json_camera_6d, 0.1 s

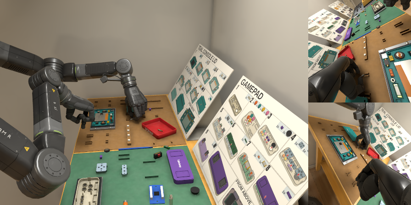R -252 84 984, 1 91 40, 83 -23 51, 0, tips 21 44 80, 17 47 124, 6 43 74, -10 40 66, -22 38 60. L -86 72 1167, 1 91 41, -50 -35 79, 5, tips 18 -33 106, 18 -61 108, 7 -43 74, -10 -40 66, -21 -39 59. Base. Camera 538, -1 -91 -41
{"right": {"position": [-0.252, 0.084, 0.984], "rotation": [-0.558, -0.332, 0.761, 0.830, -0.232, 0.508], "gripper": 0.000, "thumb": [0.021, 0.044, 0.080], "index": [0.017, 0.047, 0.124], "middle": [0.006, 0.043, 0.074], "ring": [-0.010, 0.040, 0.066], "little": [-0.022, 0.038, 0.060]}, "left": {"position": [-0.086, 0.072, 1.167], "rotation": [-0.867, 0.209, -0.453, -0.499, -0.350, 0.793], "gripper": 0.005, "thumb": [0.018, -0.033, 0.106], "index": [0.018, -0.061, 0.108], "middle": [0.007, -0.043, 0.074], "ring": [-0.010, -0.040, 0.066], "little": [-0.021, -0.039, 0.059]}, "base": [0.000, 0.000, 0.000]}

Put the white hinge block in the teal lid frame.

{"right": {"position": [-0.252, 0.084, 0.984], "rotation": [-0.558, -0.332, 0.761, 0.830, -0.232, 0.508], "gripper": 0.000, "thumb": [0.022, 0.045, 0.080], "index": [0.018, 0.047, 0.124], "middle": [0.007, 0.043, 0.074], "ring": [-0.010, 0.040, 0.066], "little": [-0.022, 0.038, 0.060]}, "left": {"position": [-0.086, 0.075, 1.169], "rotation": [-0.867, 0.210, -0.452, -0.499, -0.351, 0.792], "gripper": 0.005, "thumb": [0.018, -0.033, 0.107], "index": [0.018, -0.062, 0.108], "middle": [0.007, -0.044, 0.074], "ring": [-0.010, -0.040, 0.066], "little": [-0.021, -0.039, 0.059]}, "base": [0.000, 0.000, 0.000]}
